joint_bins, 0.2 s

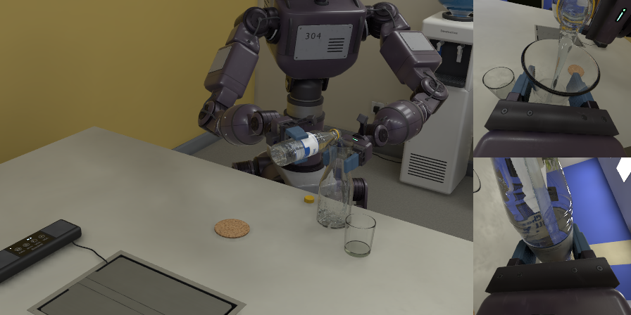R joints 43 33 -8 88 -149 24 -81, 826 -269 273, 96 28 -4, 6 -5 100, 57. L joints 71 23 -61 71 -138 6 19, 761 -136 196, 55 -82 -17, -83 -56 0, 61. Torso joints 202. Camera 2257 -735 918, -89 19 -41, 20 98 2

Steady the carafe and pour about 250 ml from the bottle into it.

128 128 128 128 127 128 127 146 128 128 128 128 128 128 128 143 128
